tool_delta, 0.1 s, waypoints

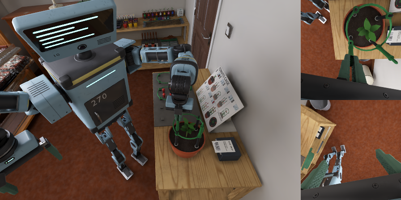R -348 414 153, 2 100 -2, -70 0 -72, 110. L 82 601 451, 0 100 0, 97 0 -24, 7. Base. Camera 973, -6 72 69, 100 9 0

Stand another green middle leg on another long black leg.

R500500500500499500500 L499501503500500500494 B500500500
